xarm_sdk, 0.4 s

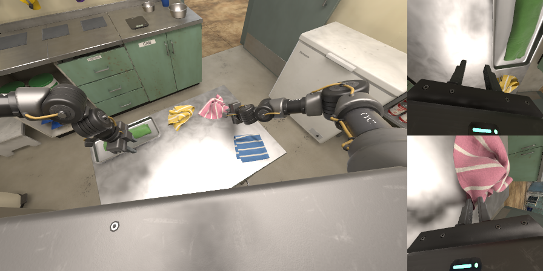R 638 -213 869, 68 21 -71, 68 21 71, 14. L 421 269 972, 9 -17 -98, 100 2 8, 40. Base. Head -7 60. Camera 116 3 1535, 49 -7 -87, -12 -99 1
right.set_servo_cartesian([638.0, -213.0, 869.4, 135.0, 0.1, 107.0])
right.set_gripper_position(105)
left.set_servo_cartesian([421.1, 268.5, 971.8, 175.1, 10.0, 90.2])
left.set_gripper_position(311)
base.move(0.0, 0.0, 0.0)
head.move(-7.0, 60.2)

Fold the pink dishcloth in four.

right.set_servo_cartesian([633.9, -214.2, 866.2, 135.0, 0.0, 107.0])
right.set_gripper_position(48)
left.set_servo_cartesian([421.1, 268.6, 971.8, 175.2, 10.0, 90.2])
base.move(0.1, 0.0, 0.0)
